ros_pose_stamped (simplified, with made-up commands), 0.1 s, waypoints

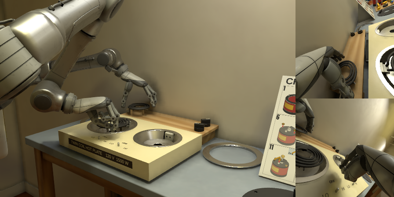R 472 -41 100, 44 -30 -85, 70 -47 53, 0, tips 19 47 128, 26 54 135, 5 42 128, -11 47 60. L 728 126 93, -5 -9 -99, -67 74 -4, 104, tips 8 13 132, 25 -116 133, 6 -115 134, -11 -116 129. Base. Camera -81 -773 412, 67 70 -23, 72 -70 -2
right_pose: {position: {x: 0.4722, y: -0.0407, z: 0.1004}, orientation: {x: 0.848, y: 0.453, z: 0.129, w: 0.244}}
right_gripper: {position: 0.0000}
right_thumb: {thumb_x: 0.0186, thumb_y: 0.0473, thumb_z: 0.1281}
right_index: {index_x: 0.0261, index_y: 0.0537, index_z: 0.1348}
right_middle: {middle_x: 0.0054, middle_y: 0.0422, middle_z: 0.1283}
right_ring: {ring_x: -0.0111, ring_y: 0.0466, ring_z: 0.0597}
left_pose: {position: {x: 0.7279, y: 0.1258, z: 0.0929}, orientation: {x: 0.357, y: -0.933, z: 0.034, w: 0.040}}
left_gripper: {position: 0.1037}
left_thumb: {thumb_x: 0.0084, thumb_y: 0.0132, thumb_z: 0.1316}
left_index: {index_x: 0.0247, index_y: -0.1155, index_z: 0.1333}
left_middle: {middle_x: 0.0064, middle_y: -0.1154, middle_z: 0.1338}
left_ring: {ring_x: -0.0109, ring_y: -0.1162, ring_z: 0.1294}
base: {forward: 0.0000, left: 0.0000, turn_left: 0.000}

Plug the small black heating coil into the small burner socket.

right_pose: {position: {x: 0.4722, y: -0.0408, z: 0.1006}, orientation: {x: 0.848, y: 0.452, z: 0.131, w: 0.242}}
right_gripper: {position: 0.0032}
right_thumb: {thumb_x: 0.0157, thumb_y: 0.0331, thumb_z: 0.1321}
right_index: {index_x: 0.0267, index_y: 0.0558, index_z: 0.1365}
right_middle: {middle_x: 0.0060, middle_y: 0.0537, middle_z: 0.1348}
right_ring: {ring_x: -0.0111, ring_y: 0.0470, ring_z: 0.0585}
left_pose: {position: {x: 0.7281, y: 0.1263, z: 0.0869}, orientation: {x: 0.356, y: -0.933, z: 0.034, w: 0.041}}
left_thumb: {thumb_x: 0.0087, thumb_y: 0.0125, thumb_z: 0.1317}
left_index: {index_x: 0.0247, index_y: -0.1151, index_z: 0.1331}
left_middle: {middle_x: 0.0064, middle_y: -0.1160, middle_z: 0.1337}
base: {forward: 0.0000, left: 0.0001, turn_left: 0.000}
